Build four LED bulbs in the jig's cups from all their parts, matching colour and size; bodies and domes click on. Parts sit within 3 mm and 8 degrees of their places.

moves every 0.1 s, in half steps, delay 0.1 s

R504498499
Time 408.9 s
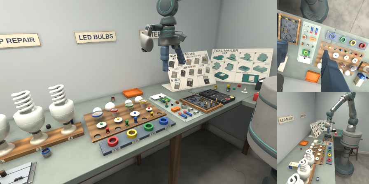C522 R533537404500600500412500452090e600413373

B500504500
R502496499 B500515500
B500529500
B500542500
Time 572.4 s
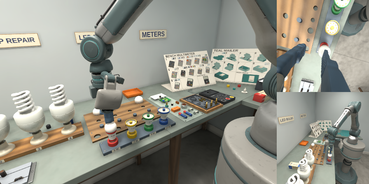C522 R471570357500600500549500413050e545450340

R507518496
R507524496
R510528497
R510530497
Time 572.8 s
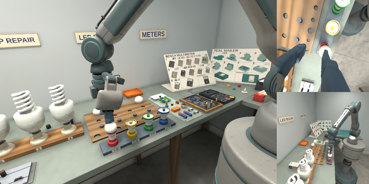C522 R471571357499600500549500413050e545450340

hold
hold
R505512496
R502496499
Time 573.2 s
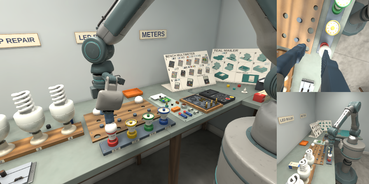C522 R471571357499600500549500413050e545450340

R496486508
R492482521
R480490550500496500500
R465504576499492498506
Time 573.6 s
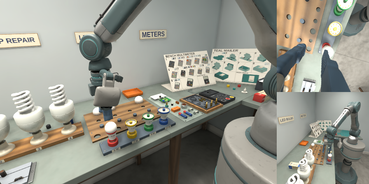C522 R469569360500600500549500413050e545450340

R457516591497492499500
R456522593498492501500
R458522593500492500500
R458522593500492500500
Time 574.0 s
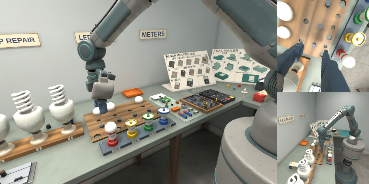C522 R459573380502600498555497416056e536459351

R458522593500490500500
R458522593500490500500
R458524588500492500500
R460528581498492501500
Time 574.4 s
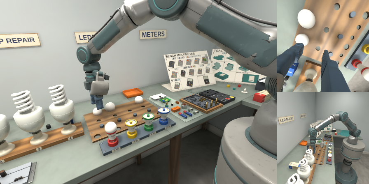C522 R449578400503600496560495420056e527475362

R474526558500494500500
R487522531
R495510510
hold
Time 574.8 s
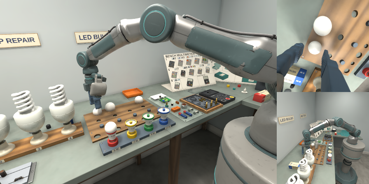C522 R443584411504600496563494422056e521490370

hold
hold
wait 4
R504508501
R504522501
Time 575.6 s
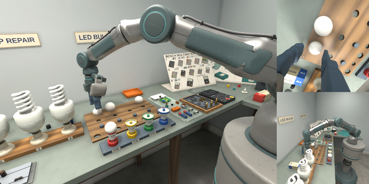C522 R443584411503600496563495422056e521491370

R504540499
R504546499
R502536499
R504520499
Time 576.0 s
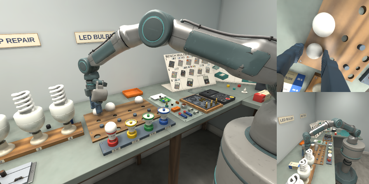C522 R443592411503600496563495422056e519494371

R504506499
hold
hold
R502498499500500500488
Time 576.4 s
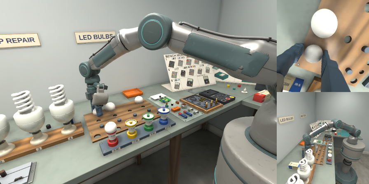C522 R443595411503600496563495422056e519496371

hold
hold
hold
hold
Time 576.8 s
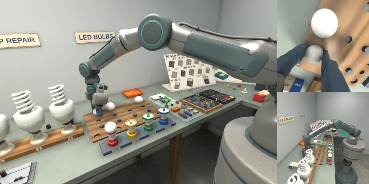C522 R443595411503600496563495422047e519496371

hold
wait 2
R508482493
R518468484
R539458463
